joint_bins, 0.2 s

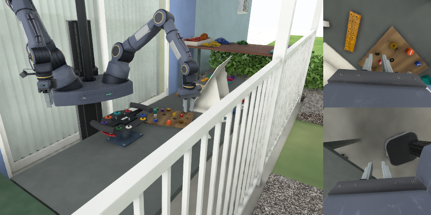R joints -13 12 -22 130 -25 38 117, 322 -261 158, 0 0 -100, -96 28 0, 27. L joints 21 44 -3 84 -22 45 -15, 507 394 67, 2 0 -100, -12 -99 0, 26. Torso joints 536. Base. Camera 1524 -305 597, -81 43 -39, 47 88 0

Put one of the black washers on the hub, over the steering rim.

128 128 128 128 128 128 128 62 135 122 131 143 130 103 125 61 128 128 128 128
